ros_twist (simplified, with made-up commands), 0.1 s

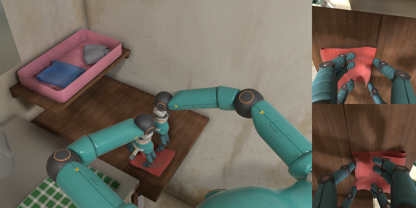R 568 68 856, 3 16 -99, -73 -67 -13, 41, tips 0 -30 145, 12 28 147, -12 29 147. L 511 136 857, 16 3 -99, 73 67 14, 41, tips 0 30 145, 12 -28 147, -12 -29 147. Base. Camera -220 314 1848, 69 -23 -68, -29 -96 2

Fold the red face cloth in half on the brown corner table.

right_twist: {linear: {x: 0.016, y: 0.021, z: 0.004}, angular: {x: 0.00, y: 0.00, z: 0.00}}
right_gripper: {position: 0.042}
right_thumb: {thumb_x: 0.000, thumb_y: 0.000, thumb_z: 0.000}
right_index: {index_x: 0.000, index_y: 0.000, index_z: 0.000}
right_middle: {middle_x: 0.000, middle_y: 0.000, middle_z: 0.000}
left_twist: {linear: {x: 0.022, y: 0.022, z: 0.005}, angular: {x: 0.00, y: 0.00, z: 0.00}}
left_gripper: {position: 0.042}
left_thumb: {thumb_x: 0.000, thumb_y: 0.000, thumb_z: 0.000}
left_index: {index_x: 0.000, index_y: 0.000, index_z: 0.000}
left_middle: {middle_x: 0.000, middle_y: 0.000, middle_z: 0.000}
cmd_vel: {linear: {x: 0.000, y: 0.000}, angular: {z: 0.00}}
